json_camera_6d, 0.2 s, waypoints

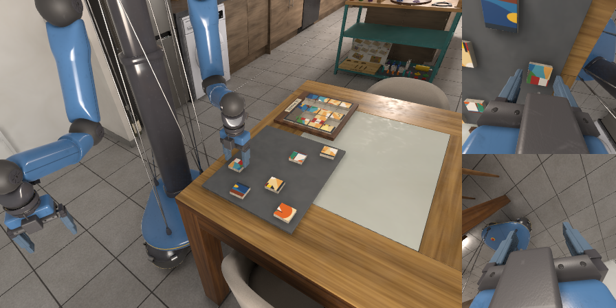R -474 220 731, 8 77 64, -87 37 -33, 94. L 21 19 986, 8 77 64, -81 -32 48, 66. Base. Camera 1452, -8 -77 -64
{"right": {"position": [-0.474, 0.220, 0.731], "rotation": [0.488, 0.529, -0.694, -0.869, 0.366, -0.333], "gripper": 0.094}, "left": {"position": [0.021, 0.019, 0.986], "rotation": [-0.575, 0.556, -0.601, -0.815, -0.320, 0.484], "gripper": 0.066}, "base": [0.000, 0.000, 0.000]}

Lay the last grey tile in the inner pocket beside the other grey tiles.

{"right": {"position": [-0.474, 0.219, 0.731], "rotation": [0.488, 0.528, -0.694, -0.869, 0.366, -0.333], "gripper": 0.094}, "left": {"position": [0.022, 0.022, 0.990], "rotation": [-0.582, 0.554, -0.596, -0.810, -0.325, 0.489], "gripper": 0.066}, "base": [0.000, 0.000, 0.000]}
